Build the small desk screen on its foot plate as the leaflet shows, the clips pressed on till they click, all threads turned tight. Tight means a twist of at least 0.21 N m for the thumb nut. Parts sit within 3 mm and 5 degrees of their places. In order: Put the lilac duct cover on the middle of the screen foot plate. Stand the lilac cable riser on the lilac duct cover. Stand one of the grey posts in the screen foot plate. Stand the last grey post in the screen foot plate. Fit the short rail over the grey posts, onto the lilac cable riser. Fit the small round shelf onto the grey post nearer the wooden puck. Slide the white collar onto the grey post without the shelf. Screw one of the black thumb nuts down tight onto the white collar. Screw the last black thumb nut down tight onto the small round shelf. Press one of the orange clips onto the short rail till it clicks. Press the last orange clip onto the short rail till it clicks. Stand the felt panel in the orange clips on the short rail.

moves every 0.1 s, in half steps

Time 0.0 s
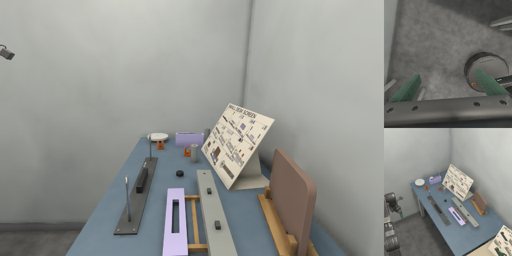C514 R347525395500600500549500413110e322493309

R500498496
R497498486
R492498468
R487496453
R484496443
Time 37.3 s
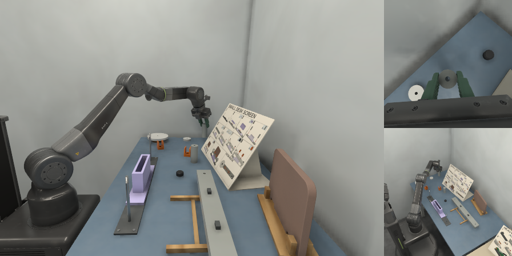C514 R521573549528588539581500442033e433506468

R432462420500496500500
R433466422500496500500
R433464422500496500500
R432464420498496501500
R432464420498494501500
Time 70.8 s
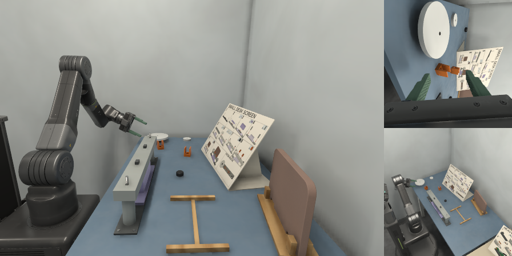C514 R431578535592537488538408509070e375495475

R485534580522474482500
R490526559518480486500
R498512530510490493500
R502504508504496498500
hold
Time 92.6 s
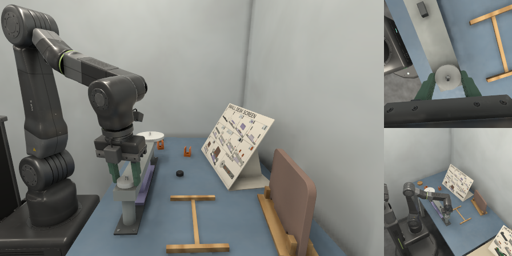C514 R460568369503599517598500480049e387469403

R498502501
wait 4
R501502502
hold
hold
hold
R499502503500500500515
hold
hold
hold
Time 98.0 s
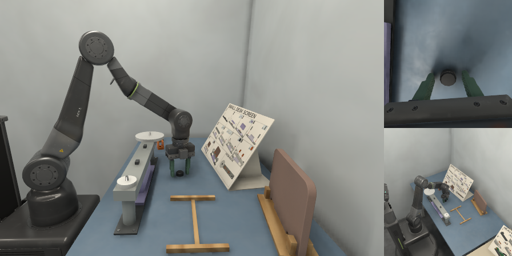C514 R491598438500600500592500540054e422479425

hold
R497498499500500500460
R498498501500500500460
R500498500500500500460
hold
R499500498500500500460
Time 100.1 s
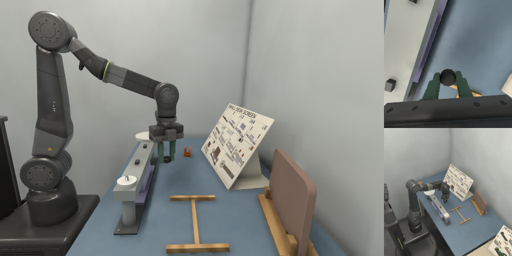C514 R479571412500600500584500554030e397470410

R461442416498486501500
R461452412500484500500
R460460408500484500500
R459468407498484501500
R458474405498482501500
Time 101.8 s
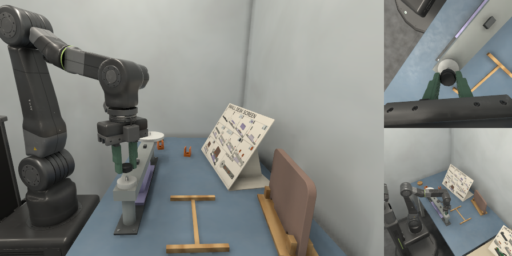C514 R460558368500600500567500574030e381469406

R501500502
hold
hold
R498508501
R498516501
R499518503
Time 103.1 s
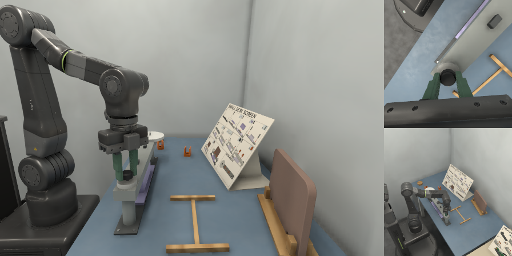C514 R460564369500600500567500574030e383469405

R500502500500548500505
R500502500500594500500
R500502500500614500500
R500502500500616500500
R500502500500618500500
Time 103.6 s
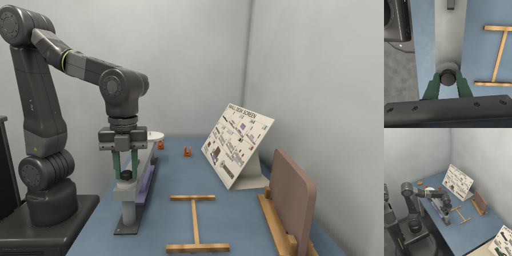C514 R460564369500600500600500508030e383469405

R500502500500618500500
R500502500500616500500
R500502500500616500500
R500502500500618500500
R500502500500618500500
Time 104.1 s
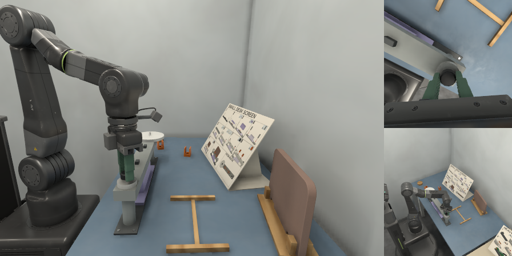C514 R460564369500600500563500422030e383469405

R500502500500616500500
R500502500500616500500
R500502500500618500500
R500502500500618500500
R500502500500616500500
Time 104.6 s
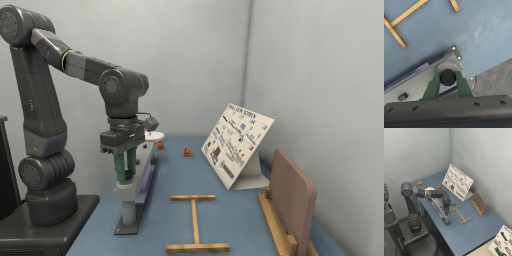C514 R460564369500600500452500412030e383469405

R500502500500616500500
R500502500500618500500
R500502500500618500500
R500502500500616500500
R500502500500616500500
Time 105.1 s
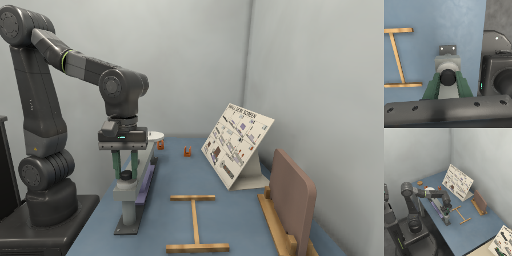C514 R460564369500600500400500500030e383469405

R500502500500618500500
R500502500500618500500
R500502500500616500500
R500502500500616500500
R500502500500618500500
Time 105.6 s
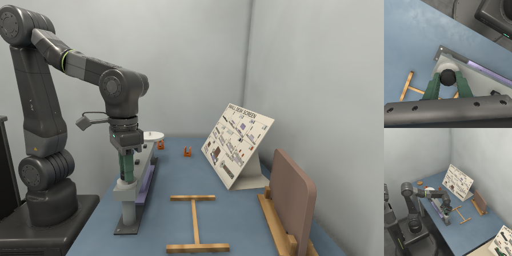C514 R460564369500600500452500588030e383469405

R500502500500610500511
R500502500500570500500
hold
hold
hold
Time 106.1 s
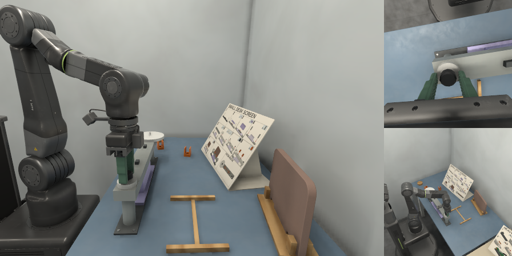C514 R460564368500600500502500600041e383469405

hold
R498500501500450500500
R498500501500400500500
R500500500500382500500
R501498502500380500500
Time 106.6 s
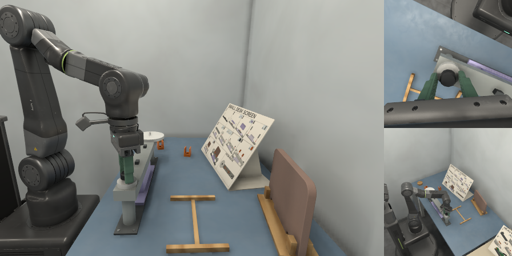C514 R460564368500600500438500579041e383469405

R501498502500378500500
R498500501500378500500
R500500500500380500500
R500500500500380500500
R500500500500378500500
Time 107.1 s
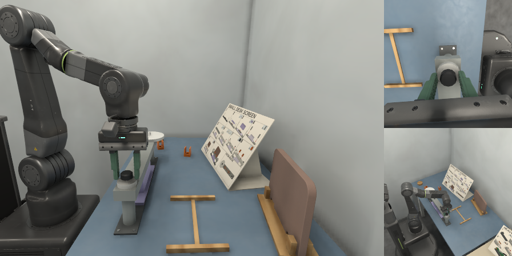C514 R460564369500600500402500478041e383469405

R498500501500378500500
R498500501500380500500
R500500500500380500500
R500500500500380500500
R500498500500378500500
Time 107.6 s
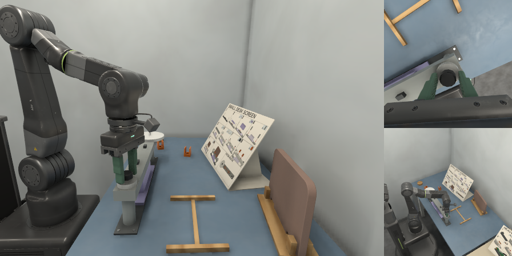C514 R460564369500600500477500403041e383469405

R498498501498378501500
R500500500498380501500
R501500502500380500500
R500500500500378500500
R498500501500378500500
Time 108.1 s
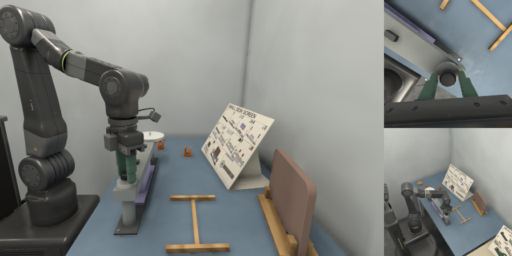C514 R460564369500600500578500437041e383469405

R498500501500380500500
R500500500500380500500
R500498500500378500500
R500498500500378500500
R498500501500380500500
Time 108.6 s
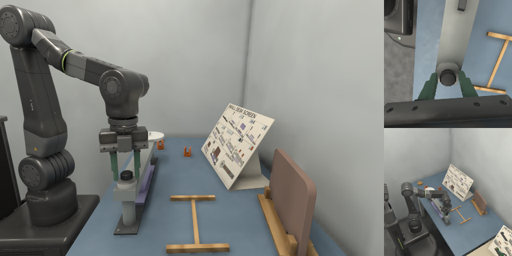C514 R460564369500600500590500543041e383469405

R498500501500380500500
R501500502500386500485
R501500502500428500500
R500500500500474500500
hold
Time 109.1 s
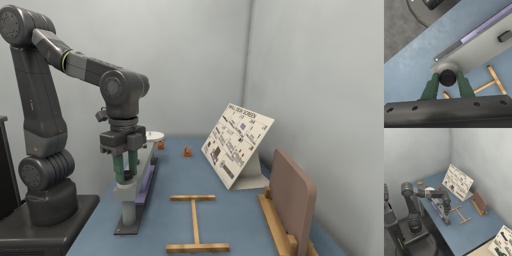C514 R460564369500600500545500589031e383469405

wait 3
R500498500500500500495
hold
hold
R500498500500546500500
R500498500500592500500
R500498500499612498500
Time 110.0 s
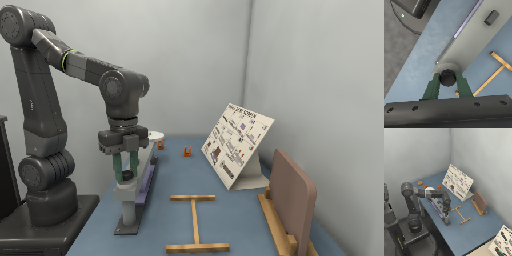C514 R460564369500600500579500562030e383469405

R500500500499612498500
R500500500500612500500
R500500500500612500500
R500500500500612500500
R500500500500612500500
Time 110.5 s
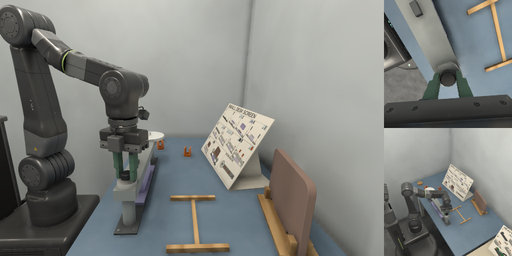C514 R460564369500600500593500463030e383469405

R500500500500614500500
R500500500500614500500
R500500500500612500500
R500500500500612500500
R500500500500612500500
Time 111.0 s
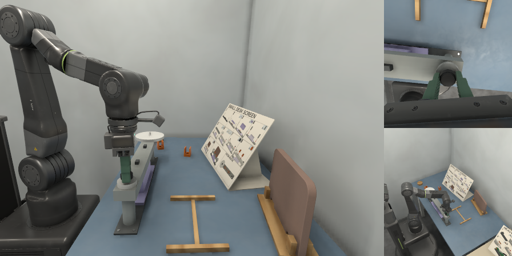C514 R460564369500600500515500401030e383469405

R500500500500612500500
R500500500500614500500
R500500500500614500500
R500500500500612500500
R500500500500612500500
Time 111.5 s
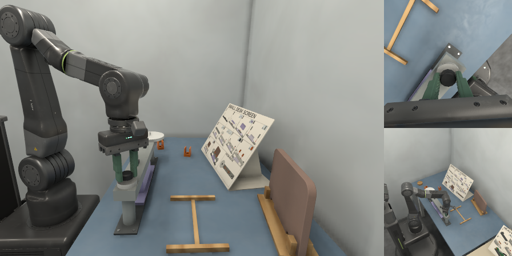C514 R460564369500600500422500437030e383469405

R500500500500612500500
R500500500500612500500
R500500500500612500500
R500500500500614500500
R500500500500614500500
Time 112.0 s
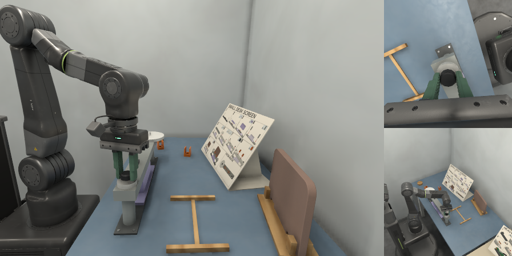C514 R460565369500600500403500526030e383469405

R500500500500612500500
R500500500500612500500
R500500500500612500500
R500500500500612500500
R500500500500606500511
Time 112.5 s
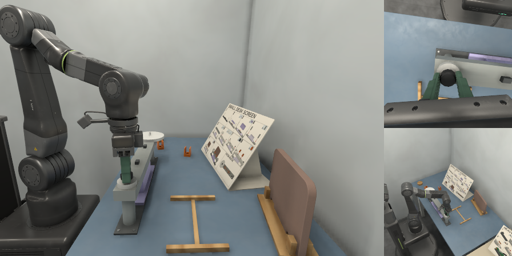C514 R460565369500600500483500599030e383469405

R500500500500568500500
hold
hold
hold
hold
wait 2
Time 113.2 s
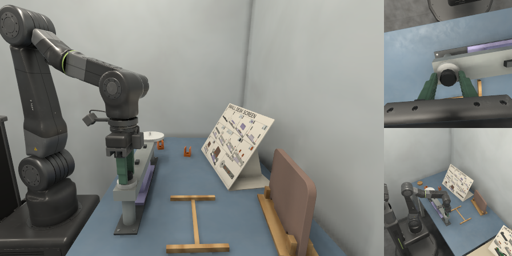C514 R460565368500600500503500600041e383469405

R498498501500454500500
R498498501500408500500
R500500500500390500500
R501500502500388500500
R501500502500388500500
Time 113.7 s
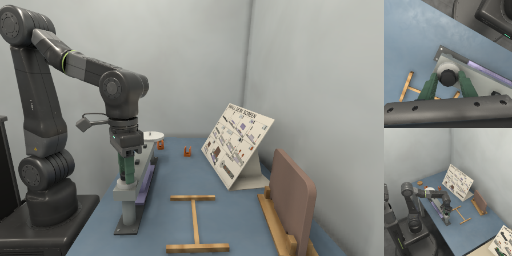C514 R460565369500600500434500575041e383469405

R498500501500388500500
R498500501500388500500
R500498500500388500500
R500498500500386500500
R500500500500386500500
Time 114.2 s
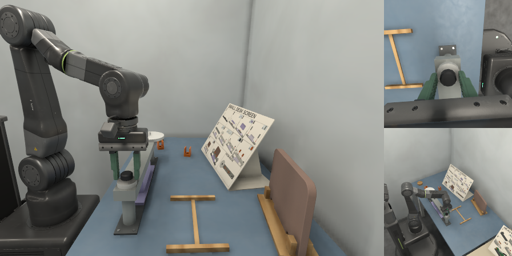C514 R460564369500600500402500481041e383469405

R498500501500388500500
R498500501500388500500
R500500500500388500500
R500500500500388500500
R500500500500388500500
